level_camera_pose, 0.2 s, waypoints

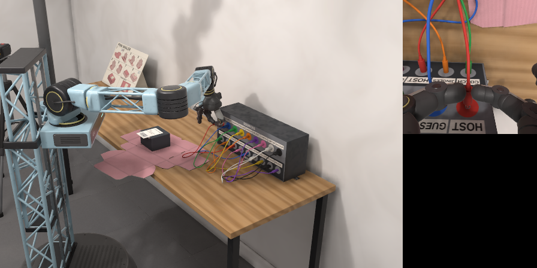R 69 974 2221, 19 97 15, -58 -1 81, 6, tips 0 -17 158, 30 95 176, 0 12 161, -30 94 176. Base. Camera 1112, 0 42 91, 100 0 0
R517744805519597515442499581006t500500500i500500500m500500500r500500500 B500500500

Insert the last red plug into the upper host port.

R518744806519597515441499581000t500520487m500469476
